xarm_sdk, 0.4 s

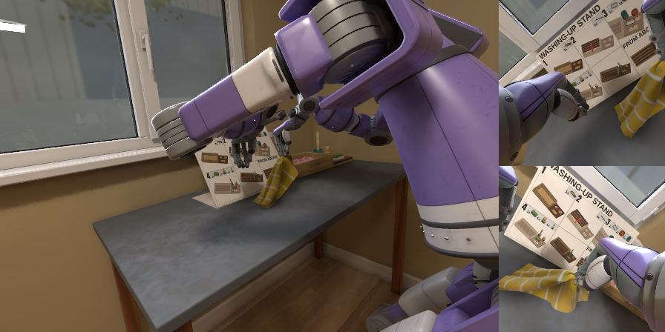R 499 -145 170, 7 0 -100, 100 -1 7, 0, tips 16 35 124, 21 46 124, 5 46 124, -13 47 121. L 498 39 165, 7 0 -100, -100 1 -7, 0, tips 13 -43 124, 22 -51 126, 4 -51 125, -12 -51 122. Base. Camera -130 547 329, 75 -62 -21, -65 -76 -8
right.set_servo_cartesian([499.0, -145.2, 169.8, 176.3, 0.2, 89.4])
right.set_gripper_position(0)
right.move_thumb(15.7, 34.9, 124.3)
right.move_index(21.3, 46.0, 124.2)
right.move_middle(5.1, 46.5, 124.3)
right.move_ring(-12.6, 46.6, 121.2)
left.set_servo_cartesian([497.7, 39.4, 165.0, -176.2, 0.1, -90.7])
left.set_gripper_position(0)
left.move_thumb(13.3, -43.3, 123.5)
left.move_index(22.1, -51.1, 125.7)
left.move_middle(3.7, -51.1, 125.3)
left.move_ring(-12.4, -50.7, 121.7)
base.move(0.0, 0.0, 0.0)

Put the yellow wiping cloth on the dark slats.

right.set_servo_cartesian([498.9, -145.2, 169.8, 176.3, 0.2, 89.4])
right.move_thumb(18.9, 63.4, 112.0)
right.move_index(18.5, 30.5, 116.6)
right.move_middle(5.0, 39.7, 120.5)
right.move_ring(-12.6, 46.5, 121.2)
left.set_servo_cartesian([474.9, 25.5, 140.0, -178.5, 0.1, -89.7])
left.move_thumb(14.9, -46.6, 122.8)
left.move_index(21.3, -49.6, 124.4)
left.move_middle(3.9, -49.2, 124.4)
left.move_ring(-12.4, -50.8, 121.7)
base.move(0.0, -0.1, 0.0)
